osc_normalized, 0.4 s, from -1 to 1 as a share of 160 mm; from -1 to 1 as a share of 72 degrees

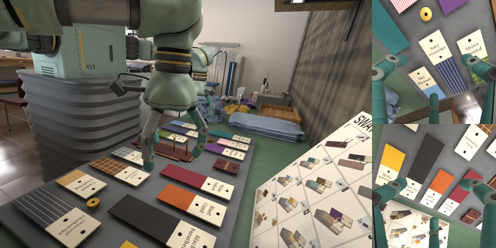R 539 -216 164, -1 0 -100, 0 100 0, 96, tips 0 -58 147, 48 28 147, -48 28 147. L 422 217 112, 0 0 -100, 0 -100 0, 96, tips 0 57 147, 48 -28 147, -48 -28 147. Base. Camera 693 -482 330, -39 86 -34, 90 44 8

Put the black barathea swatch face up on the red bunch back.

[0.299, -0.145, -0.400, 0.000, 0.000, 0.000, -0.22, 0.000, 0.042, 0.000, -0.043, -0.020, 0.000, 0.043, -0.020, 0.000, -0.025, 0.003, -0.288, 0.000, 0.000, 0.000, -0.21, 0.000, -0.022, 0.000, -0.052, 0.032, 0.005, 0.051, 0.030, 0.005, 0.000, 0.000, 0.000]
